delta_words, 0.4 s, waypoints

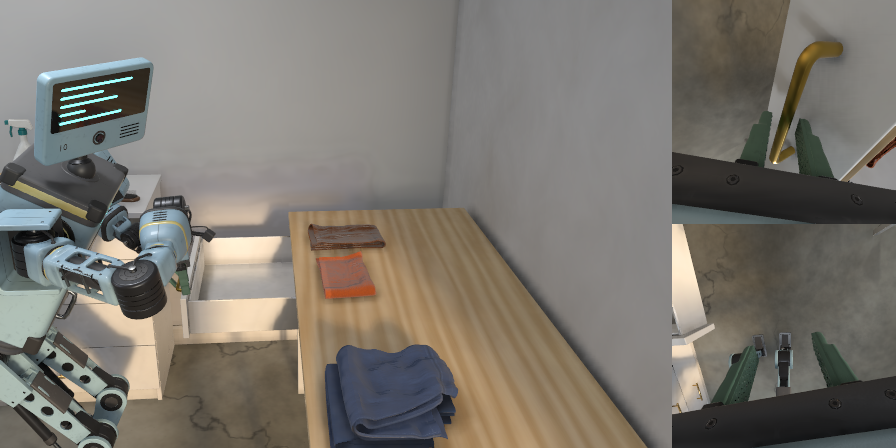R -379 810 1533, 9 99 4, 26 1 -97, 59. L -517 1049 2011, 69 70 -17, 72 -69 8, 27. Base. Camera 1772, 1 38 92, 100 -1 0

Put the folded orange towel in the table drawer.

R right 0 L left 19 up 19 away 5 B500500500
